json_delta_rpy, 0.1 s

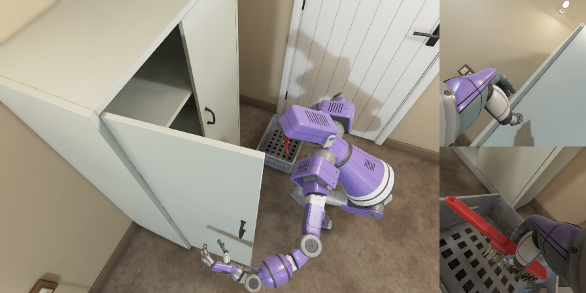R 418 -398 206, 1 -4 -100, 94 33 0, 30, tips 15 23 124, 21 68 125, 4 68 125, -12 67 122. L 480 675 780, 75 -66 3, -61 -71 -34, 50, tips 15 -14 124, 21 -79 125, 4 -80 125, -12 -80 122. Camera 255 871 1992, 28 -46 -84, -90 -43 -7

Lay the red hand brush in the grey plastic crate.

{"right": {"position": {"x": 0.2, "y": 0.1, "z": -7.5}, "rotation": {"roll": 0.0, "pitch": -0.5, "yaw": -0.5}, "grip": 0.15}}
